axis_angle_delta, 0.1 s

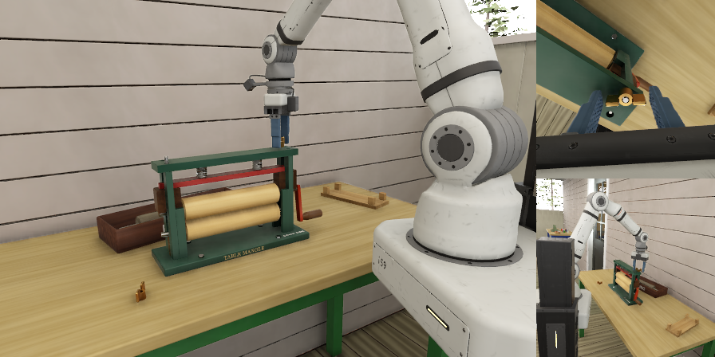R 265 -442 252, 0 -1 -100, -51 -86 1, 56. Base. Camera 449 494 390, -15 -96 -24, -99 16 -2

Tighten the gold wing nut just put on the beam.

position: 0.0 0.0 0.0; rotation: 0.00 -0.05 1.00 0.3
base: 0.0 0.0 0.0
